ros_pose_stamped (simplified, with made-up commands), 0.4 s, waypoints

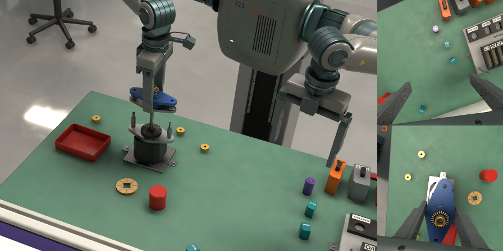R 578 -50 197, 0 0 -100, 97 23 0, 58. L 583 371 265, 0 0 -100, 0 100 0, 128. Camera 1545 633 1051, -68 -40 -62, -56 83 8
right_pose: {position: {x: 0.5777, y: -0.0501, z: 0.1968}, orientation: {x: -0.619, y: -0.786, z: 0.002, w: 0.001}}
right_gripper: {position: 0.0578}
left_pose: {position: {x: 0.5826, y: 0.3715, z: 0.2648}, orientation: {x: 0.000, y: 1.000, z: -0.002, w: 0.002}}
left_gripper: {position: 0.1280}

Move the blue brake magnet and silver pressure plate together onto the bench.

right_pose: {position: {x: 0.5698, y: -0.0609, z: 0.2145}, orientation: {x: -0.619, y: -0.786, z: 0.002, w: -0.001}}
right_gripper: {position: 0.0495}
left_pose: {position: {x: 0.5824, y: 0.3715, z: 0.2648}, orientation: {x: 0.000, y: 1.000, z: -0.001, w: 0.002}}
